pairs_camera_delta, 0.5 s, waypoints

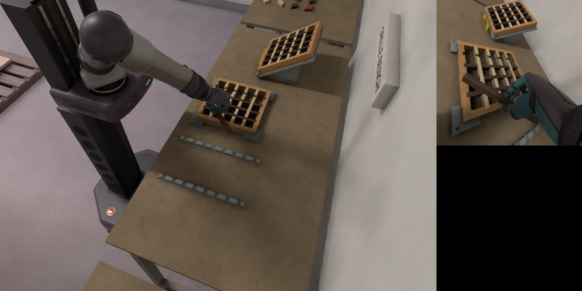R -4 -139 1114, -1 56 83, 89 -37 26, 7, tips 15 33 124, 23 55 126, 6 55 125, -9 40 63, -21 38 55. Base. Camera 1697, 0 -60 -80

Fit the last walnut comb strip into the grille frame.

position x=+89 y=-109 z=+93 rotation rx=+2.6 ry=-22.3 rz=-29.5 grip=-7 thumb thumb_x=+2 thumb_y=+17 thumb_z=-6 index index_x=-1 index_y=-10 index_z=-4 middle middle_x=+0 middle_y=-8 middle_z=-4 ring ring_x=-1 ring_y=+0 ring_z=+1 little little_x=+0 little_y=+0 little_z=+0 | base forward=+0 left=+0 turn_left=+0.0
